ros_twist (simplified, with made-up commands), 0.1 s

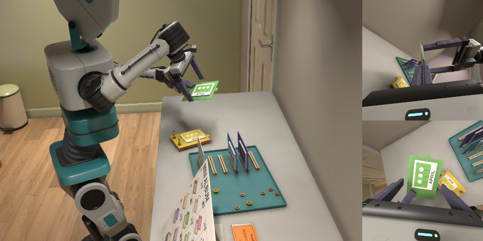R 510 -37 1039, 44 0 -90, -71 -61 -35, 128. L 520 18 1019, 17 -98 8, -44 0 90, 1. Base. Camera -197 -1456 1761, 35 80 -49, 90 -43 -6

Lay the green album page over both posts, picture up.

right_twist: {linear: {x: 0.021, y: -0.001, z: -0.044}, angular: {x: 0.00, y: 0.00, z: 0.00}}
right_gripper: {position: 0.128}
left_twist: {linear: {x: 0.000, y: 0.000, z: 0.000}, angular: {x: 0.00, y: 0.00, z: 0.00}}
left_gripper: {position: 0.000}
cmd_vel: {linear: {x: 0.000, y: 0.000}, angular: {z: 0.00}}
